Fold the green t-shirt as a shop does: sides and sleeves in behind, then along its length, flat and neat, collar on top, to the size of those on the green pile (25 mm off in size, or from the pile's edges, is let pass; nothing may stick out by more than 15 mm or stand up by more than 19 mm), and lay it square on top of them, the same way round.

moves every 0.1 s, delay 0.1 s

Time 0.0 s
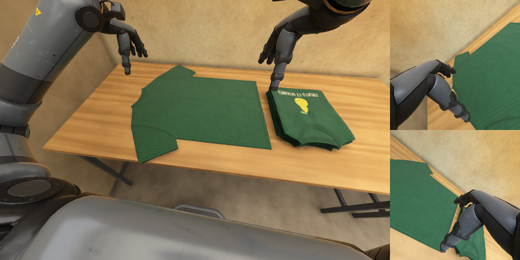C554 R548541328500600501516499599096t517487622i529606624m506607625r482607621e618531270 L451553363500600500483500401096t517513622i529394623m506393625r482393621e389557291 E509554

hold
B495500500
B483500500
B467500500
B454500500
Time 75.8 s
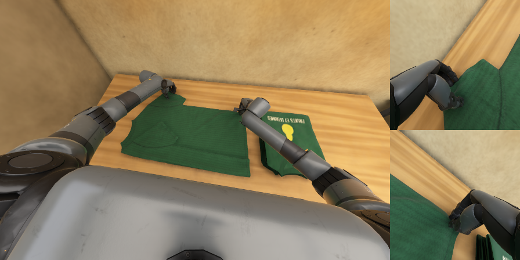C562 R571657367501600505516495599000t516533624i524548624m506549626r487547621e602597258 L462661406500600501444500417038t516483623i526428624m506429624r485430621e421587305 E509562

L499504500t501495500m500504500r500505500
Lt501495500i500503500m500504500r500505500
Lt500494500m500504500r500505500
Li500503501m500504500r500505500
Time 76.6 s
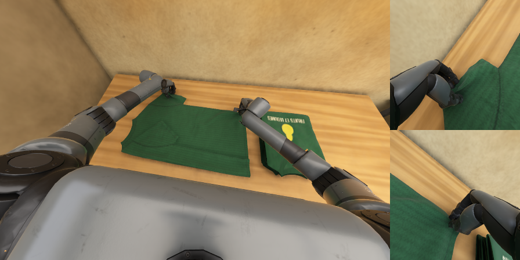C562 R571657367501600505516495599000t516533624i524548624m506549626r487547621e602597258 L461660406500600501444501417024t516476624i525434625m506439624r487443621e421587305 E509562

Lt501492499i500505500m500505500r500505500
Lt500492499i499506499m500505500r500505500
Lt500492500i499506500m500505500r500505500
L500504500t500494500m500505500r500504500
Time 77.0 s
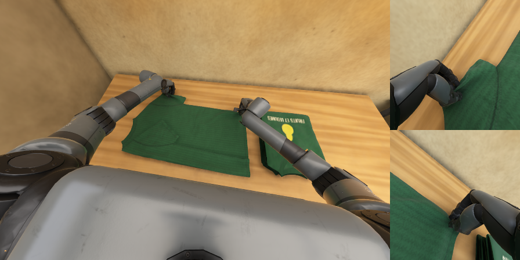C562 R571657367501600505516495599000t516533624i524548624m506549626r487547621e602597258 L461660406500600501444500417011t517470624i525441624m506444625r487449621e421587305 E509562

Lt500499500i500505500m500505500
Li499506500m500506500
Li499506499
L499504499i499507498m500504499
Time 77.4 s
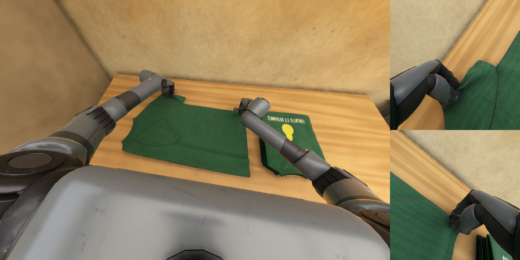C562 R571657367501600505516495599000t516533624i524548624m506549626r487547621e602597258 L462660406500600501444501417006t516470624i524447626m506449626r487452621e422587305 E509562

Lt502482495i499508496m500504497
Lt504468488i499514493m500508495
L499504499t506456479i498520489m500512493
Lt506458479
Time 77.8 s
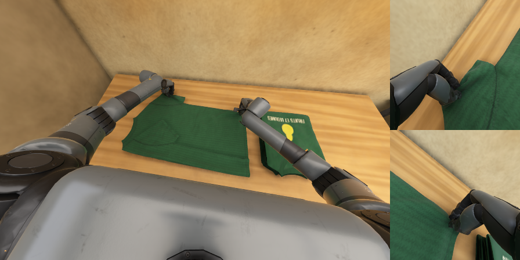C562 R571657367501600505516495599000t516533624i524548624m506549626r487547621e602597258 L461660406500600501444500417001t516467624i524450624m506450625r487452621e421587305 E509562

Li498522489m500513493
Lt506459478i498524488m500514492
Lt507458478
Lt507458478m500515492
Li498524487
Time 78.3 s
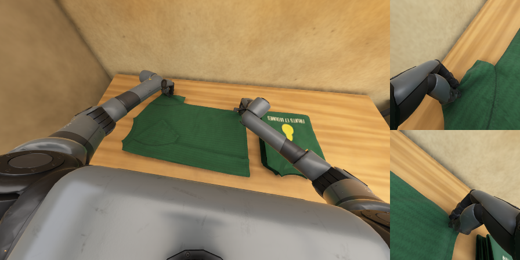C562 R571657367501600505516495599000t516533624i524548624m506549626r487547621e602597258 L462660406500600501444501417000t516466624i524450625m506450625r487452621e421587305 E509562

L499505499
hold
L499504499
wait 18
L499498500500500500500
L499495499
L499492498501499499500
